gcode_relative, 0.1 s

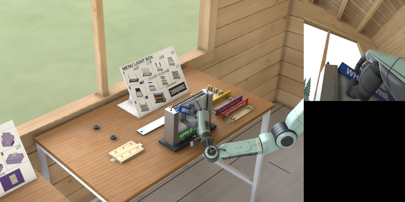R 575 -461 186, 27 -96 2, -53 -13 84, 17, tips 22 30 129, 23 80 131, 8 54 76, -13 52 68. Base. Camera 1550 1085 1344, -39 -76 -52, -89 46 -1

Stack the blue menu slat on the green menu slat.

G91 G1 X-0.3 Y1.8 Z0.7 A0.0 B0.0 C0.0 S1.8
